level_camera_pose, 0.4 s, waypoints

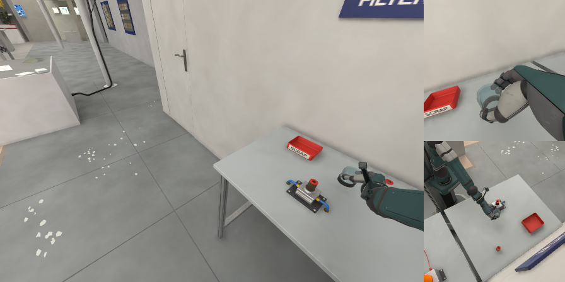R 534 486 422, -8 60 80, 99 0 11, 49, tips 15 14 124, 21 78 125, 4 79 125. Base. Camera 626, 0 61 80, 100 0 0
R633622356492560580599500511049t500500500i500500500m500500500 B500500500

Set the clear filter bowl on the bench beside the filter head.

R637641355493560580600500508035t501511499i500494500m500496499
